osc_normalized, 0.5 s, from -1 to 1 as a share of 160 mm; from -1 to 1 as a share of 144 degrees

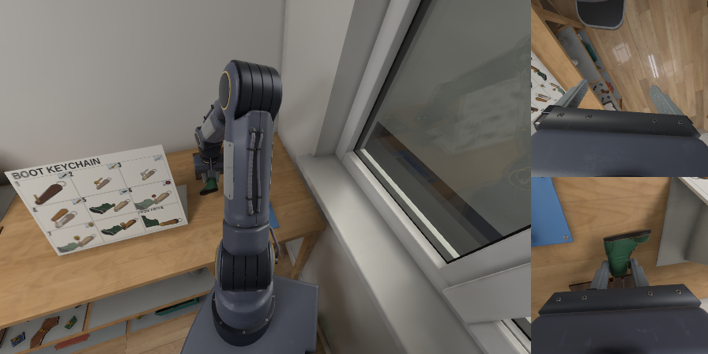R 305 -518 73, 18 2 -98, 85 50 17, 36. L 392 212 452, 0 0 -100, 0 100 0, 110. Base. Head -77 51. Camera -11 -76 701, 14 -62 -77, -98 -22 0

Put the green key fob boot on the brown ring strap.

[-0.767, 0.279, 0.058, -0.004, 0.039, -0.020, 0.45, 0.000, 0.002, 0.000, 0.000, 0.000, 0.000, -1.00, 0.000, 0.000, 0.000, 0.000, 0.000]
